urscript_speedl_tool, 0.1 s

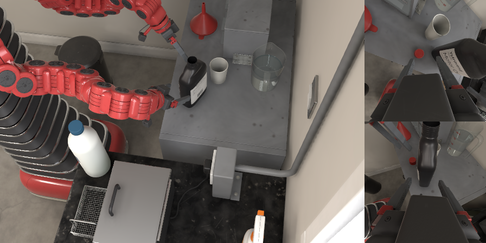R -74 1214 780, 45 67 60, 80 0 -60, 73. L -56 1241 964, 46 86 -21, 31 -38 -87, 59. Camera 1351, -4 88 48, 100 5 0

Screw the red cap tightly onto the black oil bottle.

speedl(in_tool([0.000, 0.000, 0.000, 0.00, 0.00, 0.00]), a=5) # right
rq_move(22) # right
speedl(in_tool([0.006, -0.021, 0.064, 0.27, -0.07, -0.60]), a=5) # left
rq_move(68) # left
